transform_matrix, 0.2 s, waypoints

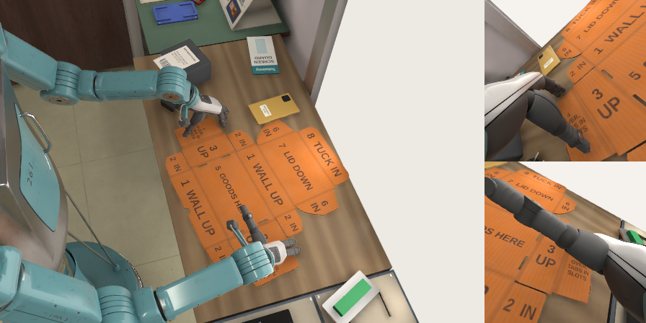R 545 -197 819, -25 31 -92, 97 4 -25, 96, tips 122 3 33, 27 144 97, 5 154 101. L 523 200 821, -12 -2 -99, -98 -18 12, 96, tips 15 12 123, 21 -106 124, 4 -105 125. Base. Camera 330 -554 1883, 21 49 -84, 95 -29 6
right matrix: 0.037 0.968 -0.250 0.545 0.949 0.045 0.312 -0.197 0.313 -0.248 -0.917 0.819; gripper: 0.096; thumb: 0.122 0.003 0.033; index: 0.027 0.144 0.097; middle: 0.005 0.154 0.101
left matrix: 0.181 -0.977 -0.116 0.523 -0.983 -0.179 -0.025 0.200 0.003 0.119 -0.993 0.821; gripper: 0.096; thumb: 0.015 0.012 0.123; index: 0.021 -0.106 0.124; middle: 0.004 -0.105 0.125
base: 0.000 0.000 0.000

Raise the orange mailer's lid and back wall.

right matrix: 0.040 0.965 -0.259 0.544 0.949 0.045 0.313 -0.197 0.313 -0.258 -0.914 0.817; thumb: 0.122 0.000 0.032; middle: 0.003 0.151 0.104
left matrix: 0.180 -0.974 -0.135 0.521 -0.984 -0.178 -0.028 0.200 0.003 0.138 -0.990 0.816; middle: 0.004 -0.106 0.125
